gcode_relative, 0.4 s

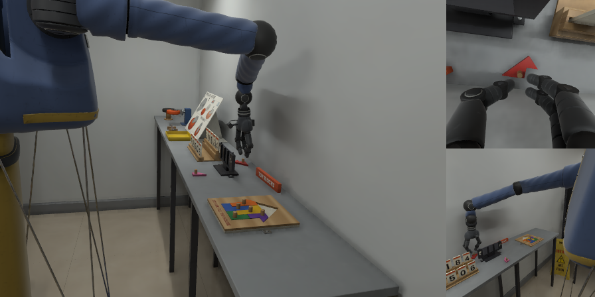R 863 50 912, 13 3 -99, 18 98 5, 21, tips 0 -23 177, 15 21 178, -15 21 178. Base. Camera -12 -1251 1321, 49 84 -25, 87 -49 5

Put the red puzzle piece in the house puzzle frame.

G91 G1 X0.4 Y0.3 Z-21.5 A0.0 B0.0 C0.0 S20.3
